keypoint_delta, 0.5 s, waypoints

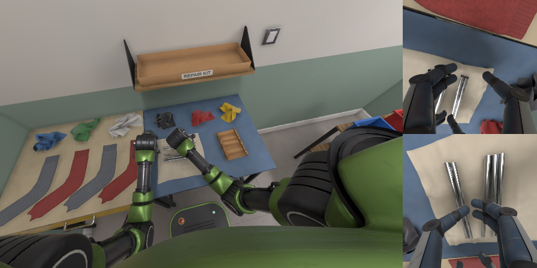R -115 776 395, 0 100 3, 13 3 -99, 3, tips 0 -9 142, 12 11 144, -12 11 144. L -270 766 385, -2 99 12, -37 -12 92, 46, tips 0 32 146, 12 -31 147, -12 -31 146. Base. Camera 1604, 0 85 52, 100 0 0

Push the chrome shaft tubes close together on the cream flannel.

R472513490509503476509492448t500492504i500506503m500505503 L477496496501506479504497489t500500500i500500500m500500500 B500500500
